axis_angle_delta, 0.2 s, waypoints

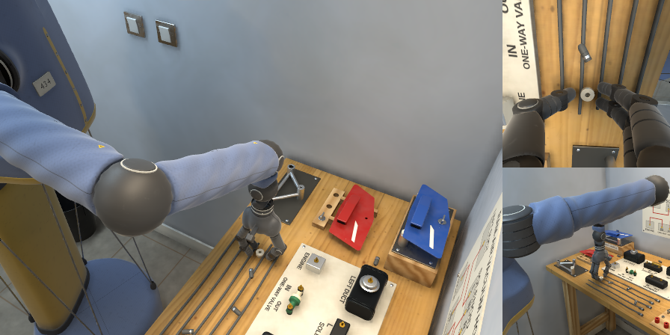R 738 -185 27, 0 1 -100, -92 38 1, 36, tips 0 -30 177, 15 29 178, -15 29 178. Base. Camera 793 -991 1067, -8 74 -66, 99 11 0

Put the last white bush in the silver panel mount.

position: 0.0 0.0 -0.2; rotation: 0.20 -0.84 -0.51 0.1; gripper: 3.6; thumb: 0.0 0.0 0.0; index: 0.0 0.1 0.0; middle: 0.0 0.0 0.0
base: 0.0 0.0 0.0
